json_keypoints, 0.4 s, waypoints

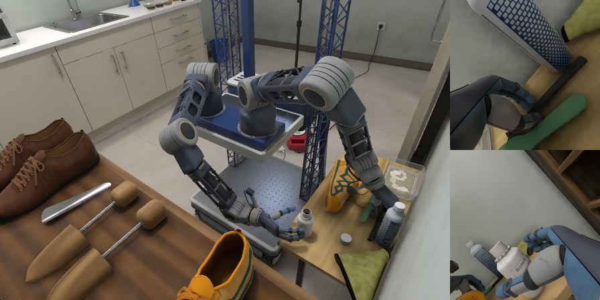R 433 438 63, -70 71 13, 71 70 2, 76, tips 12 -5 104, 18 84 105, 3 83 105, -11 84 102. L 223 635 16, 0 0 -100, 2 -100 0, 16, tips 13 -25 105, 20 -54 105, 5 -54 105, -8 -34 55. Camera 961 663 787, -57 -54 -61, -64 77 -9
{"right": {"points": [516.4, 353.4, 47.6, 398.4, 404.3, 62.5, 467.2, 471.8, 64.4], "thumb": [12.1, -5.4, 104.2], "index": [17.8, 84.0, 105.4], "middle": [3.4, 83.3, 105.3], "ring": [-10.8, 83.8, 101.8]}, "left": {"points": [222.8, 635.5, 135.9, 222.9, 616.9, 15.9, 222.3, 653.4, 15.8], "thumb": [12.8, -24.8, 104.6], "index": [19.9, -54.0, 105.5], "middle": [5.3, -53.8, 105.1], "ring": [-8.4, -33.9, 55.2]}}

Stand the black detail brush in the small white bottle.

{"right": {"points": [554.4, 242.6, 84.0, 447.2, 314.9, 86.2, 527.0, 369.0, 85.5], "thumb": [12.1, -5.4, 104.3], "index": [17.8, 83.9, 105.4], "middle": [3.5, 83.1, 105.3], "ring": [-10.8, 84.0, 101.8]}, "left": {"points": [222.1, 635.7, 129.9, 222.6, 622.5, 9.9, 222.2, 648.5, 9.9], "thumb": [12.7, -30.4, 104.6], "index": [20.0, -47.4, 105.6], "middle": [5.3, -48.8, 105.1], "ring": [-8.4, -33.5, 55.1]}}
